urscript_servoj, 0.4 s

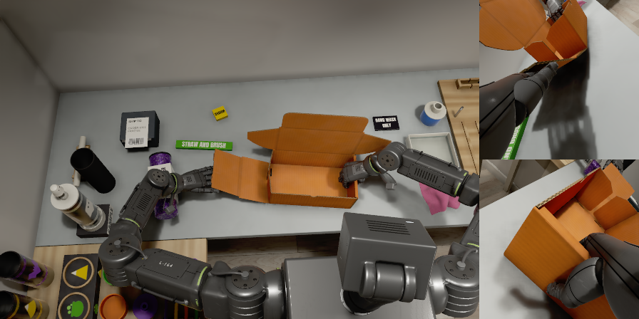R joints 57 47 -84 96 94 -49 -52, 450 -130 818, -1 -4 -100, 2 100 -4, 4, tips 11 30 103, 18 46 104, 3 46 103, -10 46 102, -25 45 92. L joints 56 72 -88 83 142 -47 -96, 449 345 835, 5 -18 -98, -33 92 -19, 23, tips 47 -87 63, 22 -118 84, 3 -127 89, -15 -121 82, -34 -105 70. Torso joints 752. Base. Camera -39 188 2113, 42 3 -91, -4 -100 -5
servoj([0.9999, 0.8289, -1.4713, 1.6696, 1.6376, -0.8616, -0.9087]) # right
rq_move(243) # right
set_thumb([0.011, 0.030, 0.103]) # right
set_index([0.018, 0.046, 0.104]) # right
set_middle([0.003, 0.046, 0.103]) # right
set_ring([-0.010, 0.046, 0.102]) # right
set_little([-0.025, 0.045, 0.092]) # right
servoj([0.9712, 1.2628, -1.5274, 1.4446, 2.4838, -0.8260, -1.6729]) # left
rq_move(182) # left
set_thumb([0.047, -0.087, 0.063]) # left
set_index([0.022, -0.118, 0.084]) # left
set_middle([0.003, -0.127, 0.089]) # left
set_ring([-0.015, -0.121, 0.082]) # left
set_little([-0.034, -0.105, 0.070]) # left
set_torso([0.752])
set_base([0.000, 0.000, 0.0000])

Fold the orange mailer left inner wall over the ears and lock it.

servoj([1.0345, 0.7918, -1.5083, 1.6667, 1.5586, -0.9029, -0.8157]) # right
rq_move(255) # right
set_thumb([0.014, 0.056, 0.090]) # right
set_index([0.017, 0.031, 0.097]) # right
set_middle([0.004, 0.042, 0.102]) # right
set_ring([-0.010, 0.042, 0.100]) # right
set_little([-0.023, 0.045, 0.092]) # right
servoj([1.1373, 1.2033, -1.5342, 1.5108, 2.3836, -0.9854, -1.5641]) # left
rq_move(185) # left
set_thumb([0.047, -0.088, 0.063]) # left
set_index([0.023, -0.121, 0.080]) # left
set_middle([0.004, -0.129, 0.086]) # left
set_ring([-0.015, -0.122, 0.082]) # left
set_little([-0.033, -0.104, 0.071]) # left
set_base([0.000, 0.000, -0.0003])
